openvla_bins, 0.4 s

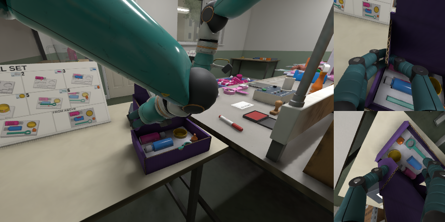R 95 -43 467, -13 87 47, -35 40 -85, 65, tips 0 -10 146, 12 72 147, -12 74 146. L -81 22 409, -54 24 81, 74 -33 59, 0, tips 0 5 145, 12 -8 146, -12 -9 146. Base. Head -20 25. Camera 323, 0 -91 -42

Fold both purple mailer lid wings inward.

134 140 123 132 94 108 126 128 128 128 128 128 128 128 128 128 131 137 125 152 122 140 1 128 128 128 128 128 128 128 128 128 128 128 128 128 128
